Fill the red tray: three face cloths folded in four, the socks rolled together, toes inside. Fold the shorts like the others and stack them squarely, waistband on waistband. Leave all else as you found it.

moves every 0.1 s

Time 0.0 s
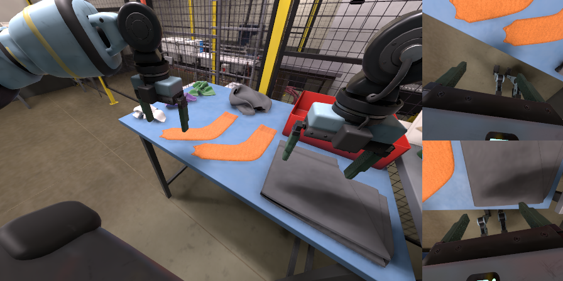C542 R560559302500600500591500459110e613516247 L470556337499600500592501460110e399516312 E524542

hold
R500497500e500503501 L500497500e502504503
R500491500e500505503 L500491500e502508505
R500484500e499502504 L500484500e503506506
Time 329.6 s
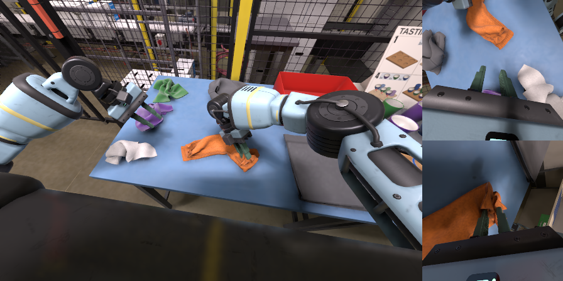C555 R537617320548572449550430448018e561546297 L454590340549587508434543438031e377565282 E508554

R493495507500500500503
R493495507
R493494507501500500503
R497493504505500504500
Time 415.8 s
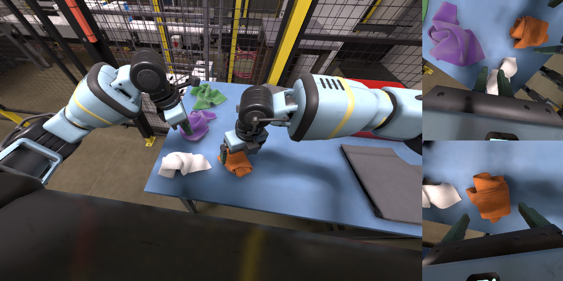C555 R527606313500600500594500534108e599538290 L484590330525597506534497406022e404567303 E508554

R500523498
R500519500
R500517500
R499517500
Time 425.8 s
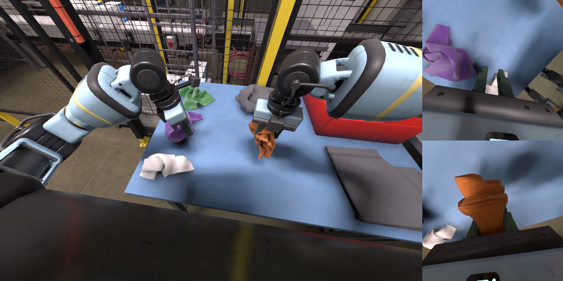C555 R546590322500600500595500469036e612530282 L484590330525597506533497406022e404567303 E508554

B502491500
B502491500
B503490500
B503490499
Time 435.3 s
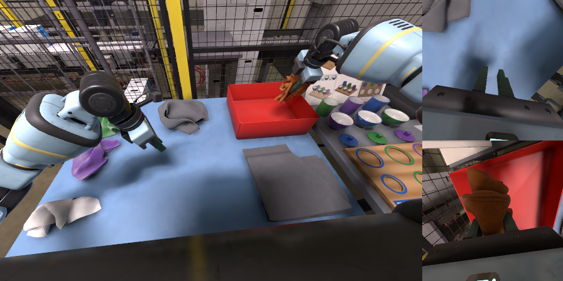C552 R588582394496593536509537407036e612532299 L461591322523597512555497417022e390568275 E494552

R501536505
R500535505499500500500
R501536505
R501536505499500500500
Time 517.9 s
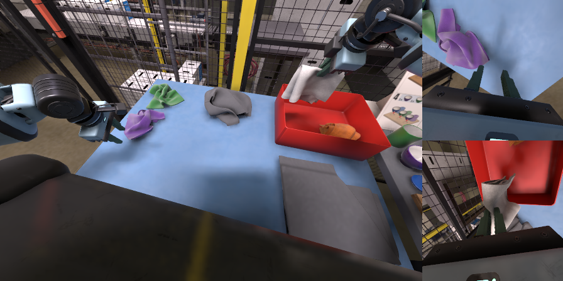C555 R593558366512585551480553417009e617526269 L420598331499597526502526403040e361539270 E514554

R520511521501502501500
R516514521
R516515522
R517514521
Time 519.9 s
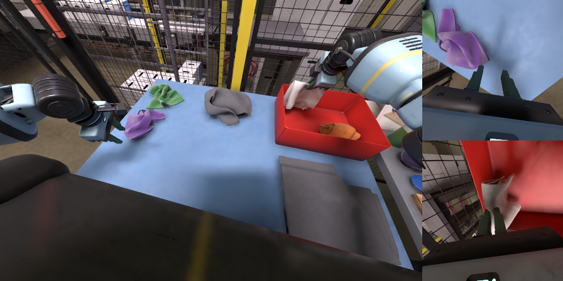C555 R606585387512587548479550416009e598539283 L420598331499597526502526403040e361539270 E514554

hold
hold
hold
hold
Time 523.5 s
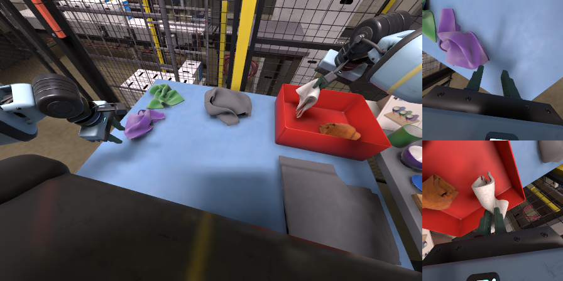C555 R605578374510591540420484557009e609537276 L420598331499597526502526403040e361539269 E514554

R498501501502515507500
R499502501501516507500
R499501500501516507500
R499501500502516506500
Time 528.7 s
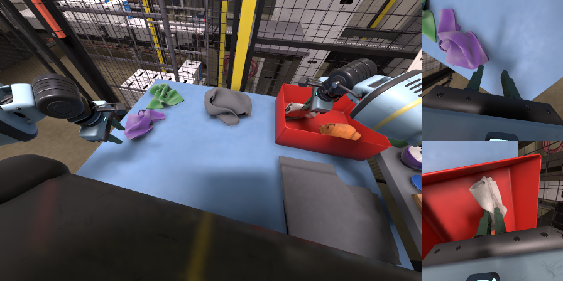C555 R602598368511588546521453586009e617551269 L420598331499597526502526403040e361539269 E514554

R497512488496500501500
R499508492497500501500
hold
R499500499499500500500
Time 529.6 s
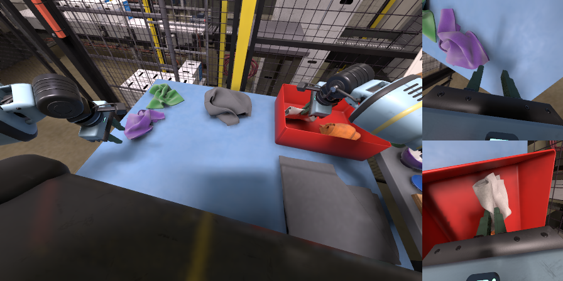C555 R601601364510590542522457588009e618552268 L420598331499597526502526403040e361539269 E514554

R498507489490500503500
R497509486489500502500
R497509486489500502500
R498510487488500503500
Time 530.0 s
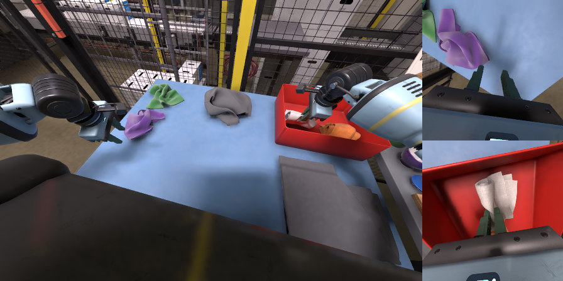C555 R600605359506596527523473593009e616552269 L420598331499597526502526403040e361539269 E514554

R498512489488500503500
R498513490488500503500
R498513490489500503500
R498511493492500502500
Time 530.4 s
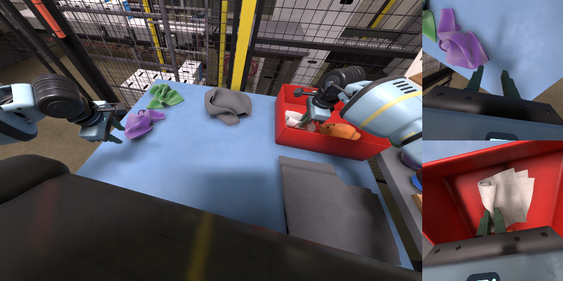C555 R599610354502599510524489597009e612553272 L420598331499597526502526403040e361539269 E514554

R499510496494500501500
R499510497495500501500
R499510497495500501500
R499509497496500501500
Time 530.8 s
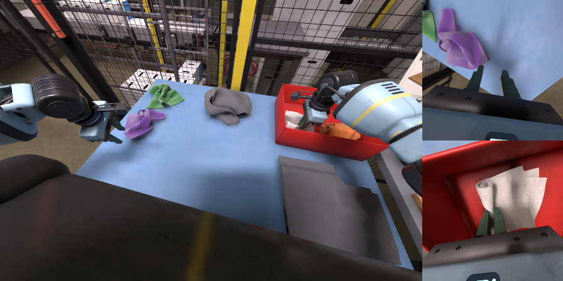C555 R598615353500600503524497597009e608554275 L420598331499597526502526403040e361539269 E514554

R500508497496500501500
R500505498
hold
hold
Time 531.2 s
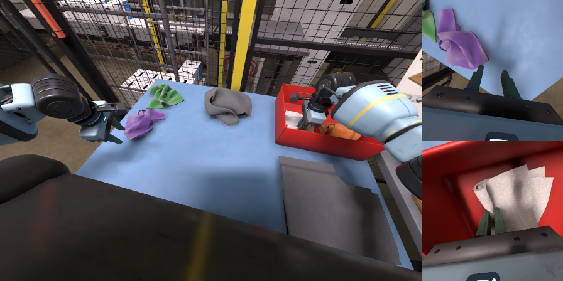C555 R598616352500600500524500597009e607555276 L420598331499597526502526403040e361539270 E514554

R500501500500500500510
R500500500500500500513
R500499499
R500498499500500500511
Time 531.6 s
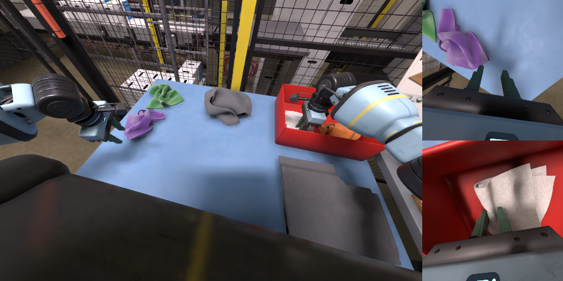C555 R598616352500600500524500597029e607555275 L420598331499597526502526403040e361539269 E514554

R500498500
R500498500500500500511
R499498500
R500496500
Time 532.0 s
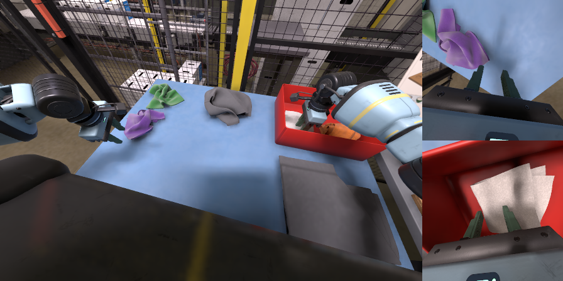C555 R598615352500600500524500597044e607555275 L420598331499597526502526403040e361539269 E514554

R500487500
R500478500500500500504
R500473501
R500472501
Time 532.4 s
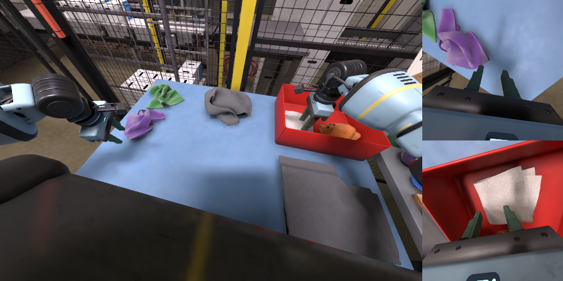C555 R598605352500600500524500597048e609551275 L420598331499597526502526403040e361539269 E514554

R500467500502496499500
R499461498505493498500
R498458498506492498500
R498461498506491498503
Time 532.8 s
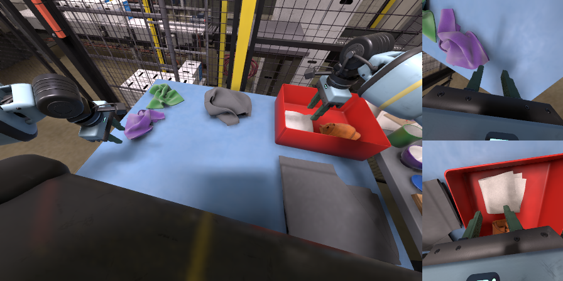C555 R598588352502600508514492599049e613544273 L420598331499597526502526403040e361539270 E514554

R499477499e506487496
R500492500501498500500
hold
hold
hold
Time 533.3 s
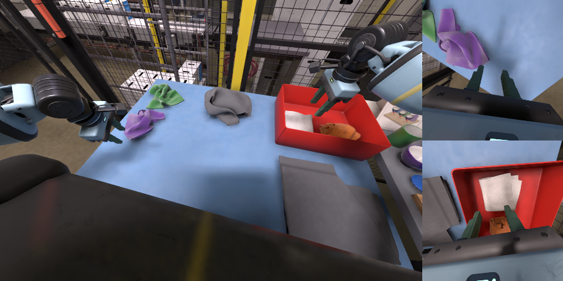C555 R598585352502599510510490599051e615541272 L420599331499597526502526403040e361539269 E514554

hold
R495498495501493501500
R490495491503485501500
R489493489504482502500
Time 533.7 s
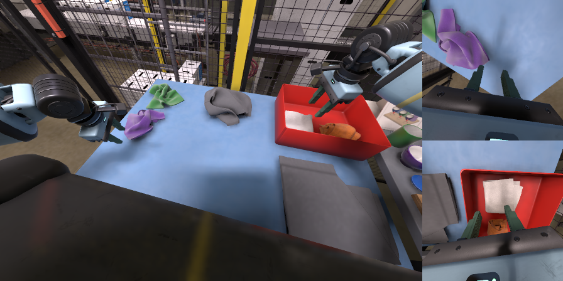C555 R595583349500599513496487599051e617541270 L420599331499597526502526403040e361539269 E514554

R488493489503482502500
R488493489503482502500
R488493490503482502503
R488494489503483502500
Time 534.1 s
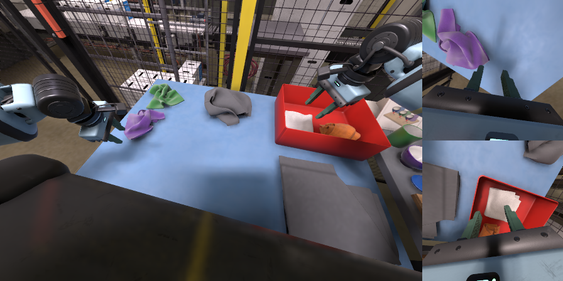C555 R589580344492598517469482593054e621541266 L420599331499597526502526403040e361539270 E514554

R489494489503483502500
R489494489503482502500
R488494489503482502500
R488494490503482502500
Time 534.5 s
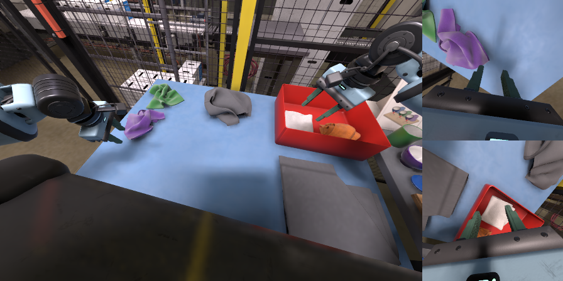C555 R584577339485597518446476581054e624542262 L420599331499597526502526403040e361539269 E514554

R488493490503483502500
R488496491504484502503
R488499492505484502500
R488500493506484502500
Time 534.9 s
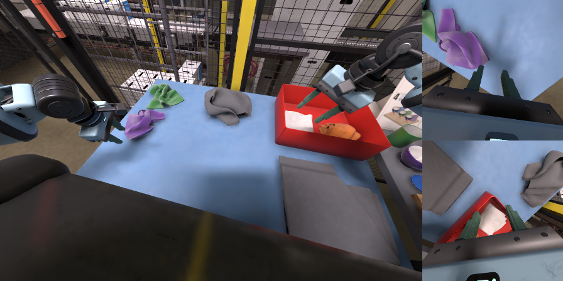C555 R579576336477595520428470563057e626543259 L420599331499597526502526403040e361539269 E514554

R487500493506485502500
R487500493506485502500
R487500493507485502500
R488500493507485502500
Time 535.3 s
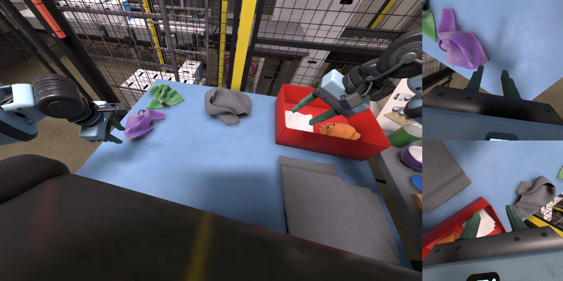C555 R573576333470592524417462541057e628546257 L420599331499597526502526403040e361539269 E514554

R488500493506485502500
R487501492506485502500
R487500493506485503500e503502495
R487499493506484502500
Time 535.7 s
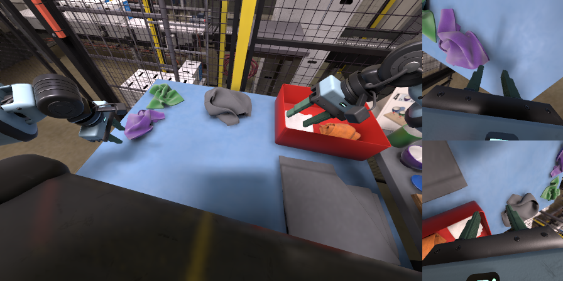C555 R568576330461589524412457517057e630548254 L420599331499597526502526403040e361540270 E514554

R488500493506485502503
R487501493506485502500
R487500493507485502500
R487500493506485502500
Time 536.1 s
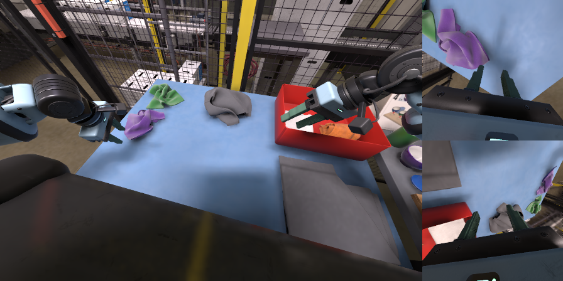C555 R562576326453585523412454492060e630550253 L420599331499597526502526403040e361540270 E514554

R488500493506485502500
R487499493507484503500
R487500493507485502500
R489501495508486502500
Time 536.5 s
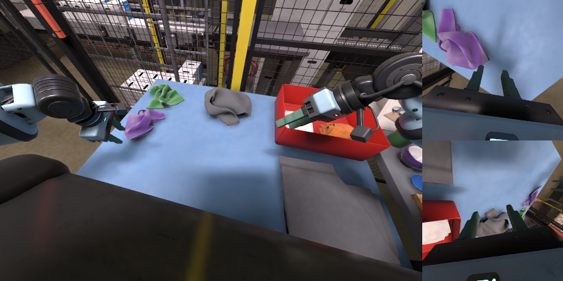C555 R556576323446582520418454467060e630552253 L420599331499597526502526403040e361540270 E514554

R491501497509488503500
R493502498510489503500
R492502498511489502500
R492502498511489502500
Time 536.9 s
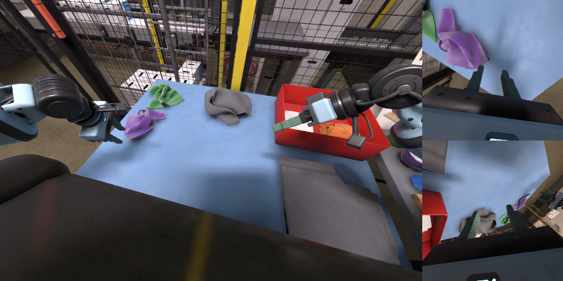C555 R552577322439576522428458446060e630556251 L420599331499597526502526403040e361540270 E514554

R492502498511489503500
R492502498510489503500
R492502498510489502500
R492502499511488502500
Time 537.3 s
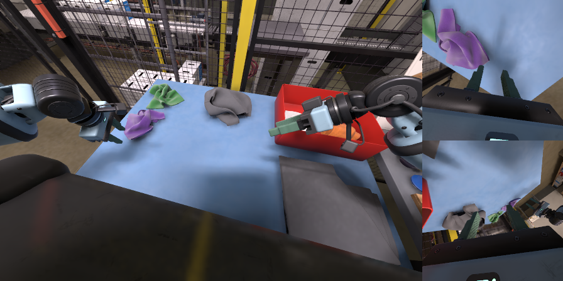C555 R549578322433570522440466428060e630560250 L420599331499597526502526403040e361540270 E514554

R492502498511488503500
R491502498511489503500
R492502498510490502500
R495501499506494501500
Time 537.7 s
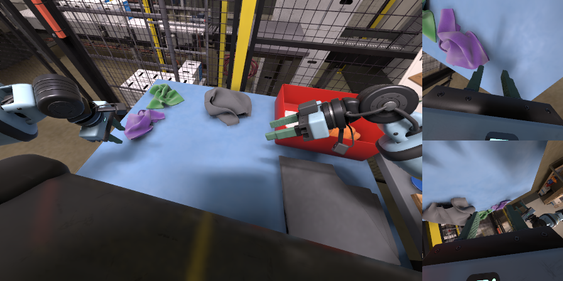C555 R546578321427565522454476415060e629563249 L420599331499597526502526403040e361540270 E514554

hold
R500500500
hold
L500501500501500500497
L500505501506500500500
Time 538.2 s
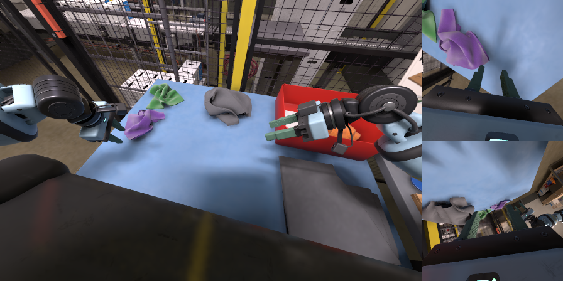C555 R545578321427564522454476414060e629564249 L420599332499596528502528404037e361539269 E514554

L500510502512499500497
L500511502514498500500
L500510503514499500497
L500511503514499501500
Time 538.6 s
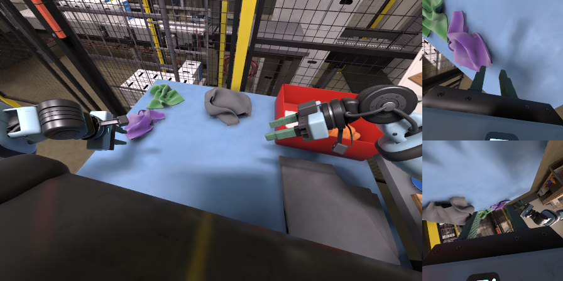C555 R545578321427564522454476414060e629564249 L420604333498588547503547412031e359539265 E514554

L500511503514499501497
L500511503514499500500
L500511503513499500500
L500511505508499500500
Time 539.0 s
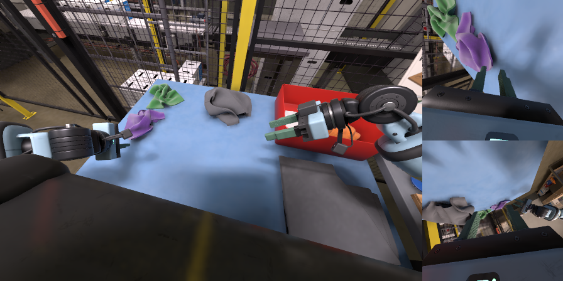C555 R545578321427564522454476414060e629564249 L421609334497577563504563423028e359540264 E514554

L501510507503500500500
L500510509
L499510509
L499510509
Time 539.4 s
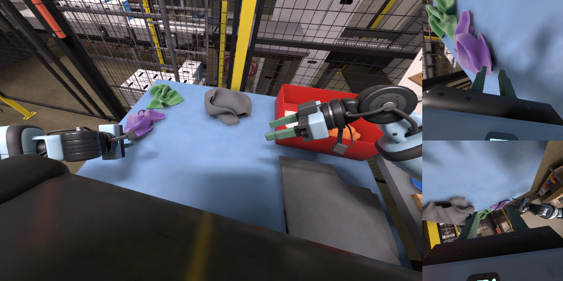C555 R545578321427564522454476414060e629564249 L421613338497577564504564423028e360542267 E514554

L500510509
L500510509
L500509508
L500506505
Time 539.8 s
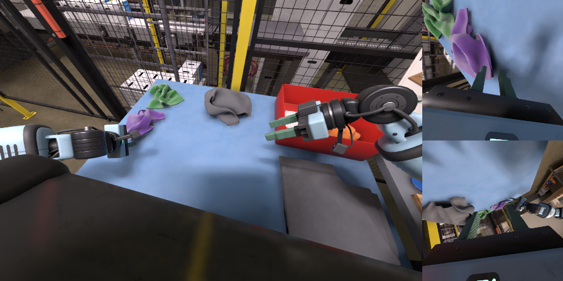C555 R545578321427564522454476414060e629564249 L420617342497577564504564423028e361545270 E514554

L500502502
hold
L500499500500500500492
L500500500
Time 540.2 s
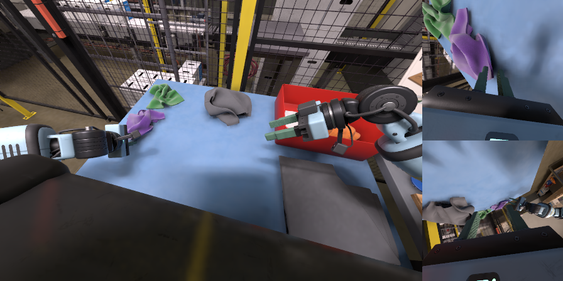C555 R545578321427564522454476414060e629564249 L420617342497577564504564423020e362545271 E514554

hold
hold
L500500500500500500493
hold
L500501500500500500494
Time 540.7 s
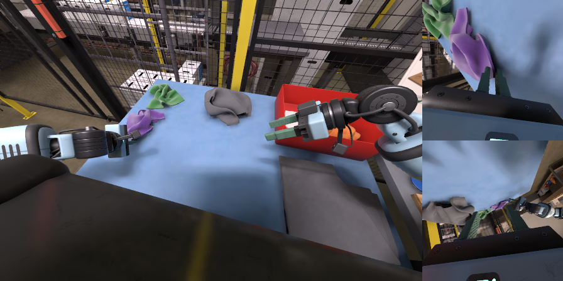C555 R545578321427564522454476414060e629564249 L420617342497577564504564423013e362545271 E514554

L500501500500500500494
L500501500500500500504
hold
hold
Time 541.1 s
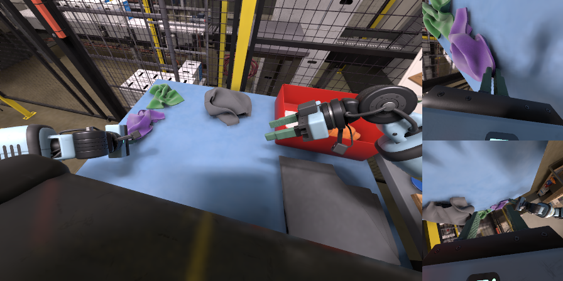C555 R545578321427564522454476414060e629564249 L420618342497577564504564423007e362545271 E514554

L500500500500500500495
hold
hold
hold
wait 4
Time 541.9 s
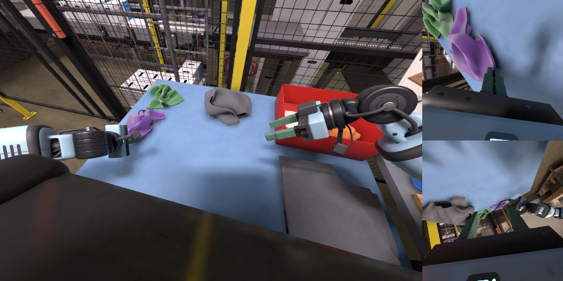C555 R545578321427564522454476414060e629564249 L420618342497577564504564423003e362545271 E514554

L500492502498501499500
L500483504496502499500
L500480506496502499500
L500480506496502499500
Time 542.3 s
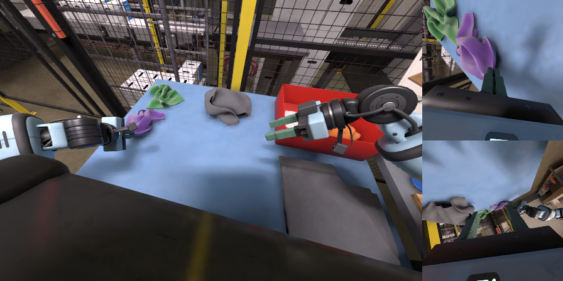C555 R545578321427564522454476414060e629564249 L420611344500580560503560420003e361543269 E514554

L499480506495502498500
L500482505495502498500
L500489503
hold
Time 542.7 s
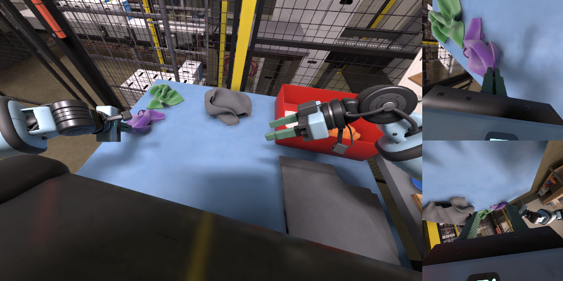C555 R545578321427564522454476414060e629564249 L420605346502583556502556417003e361541268 E514554

hold
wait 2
L503487504498502499500
L505473509496504497500
L505468511496505496500
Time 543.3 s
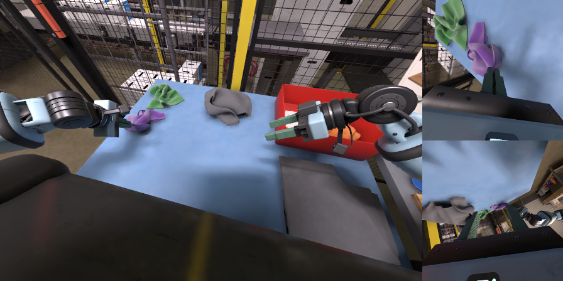C555 R545578321427564522454476414060e629564249 L421599347506584553501553416003e361540269 E514554

L505468511496505496500
L506469510496505497500
L506469510496506497500
L505469511495506497500
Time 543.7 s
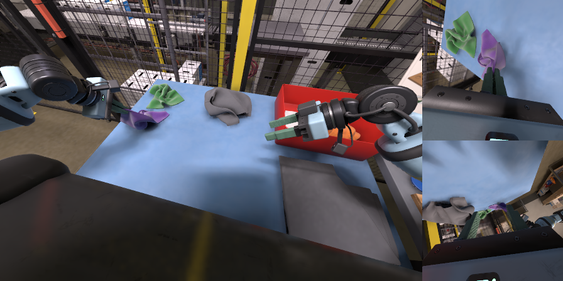C555 R545578321427564522454476414060e629564249 L424585352514587547497548412003e362539271 E514554

L506468510495505496500e504496513
L509467506496505493500
L512466502497506491500
L512467499496506490500
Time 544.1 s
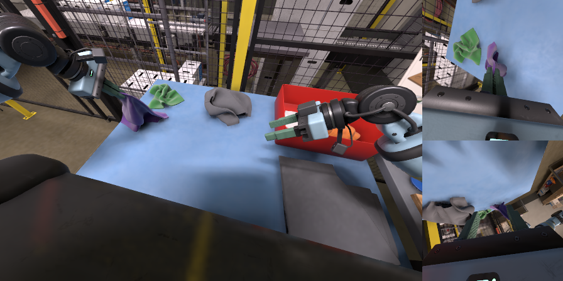C555 R546579321427564522454476414060e629564249 L428571355527588540494543410003e364538276 E514554

L512467499496506490500
L513466500496506490500
L513466500496506490500
L513466500496507489500
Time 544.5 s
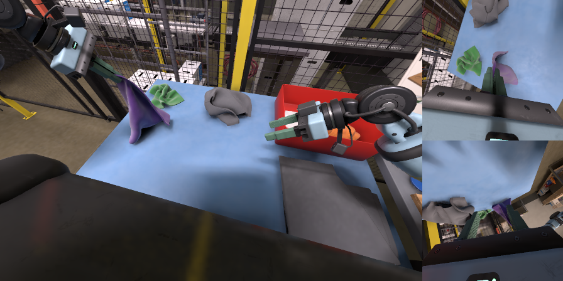C555 R545579321427564522454476414060e629564249 L433556354543584531492539408003e366537280 E514554

L514467499496506489500e507494513
L519467496494506490500e510493516
L524467493492506490500e513493520
Re501497500 L527468493490506490500
